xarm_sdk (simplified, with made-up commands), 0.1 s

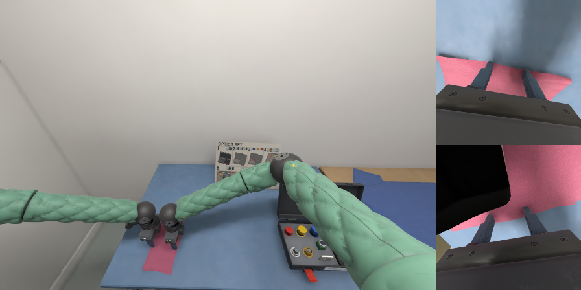R 550 216 14, 0 0 -100, 100 -6 0, 60. L 557 326 13, 0 0 -100, 100 -6 0, 60. Base. Camera 154 9 837, 83 2 -55, 2 -100 0
right.set_servo_cartesian([549.6, 216.2, 13.9, -180.0, -0.2, 86.7])
right.set_gripper_position(463)
left.set_servo_cartesian([556.5, 325.6, 13.5, -180.0, 0.1, 86.6])
left.set_gripper_position(463)
base.move(0.0, 0.0, 0.0)

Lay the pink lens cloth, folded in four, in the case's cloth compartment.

right.set_servo_cartesian([549.4, 216.0, 11.6, -180.0, -0.2, 86.7])
left.set_servo_cartesian([556.2, 326.2, 11.7, -179.9, 0.1, 86.6])
